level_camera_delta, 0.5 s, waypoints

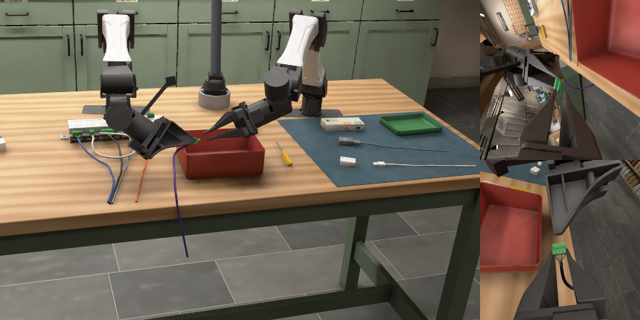R -76 641 1430, 84 55 -2, 28 -45 -85, 20. L -32 634 1445, -86 33 -39, 45 84 -29, 13. Camera 762, 3 43 90, 100 -6 0

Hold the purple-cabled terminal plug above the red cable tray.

R500500500500500500490 L483507494501500499499
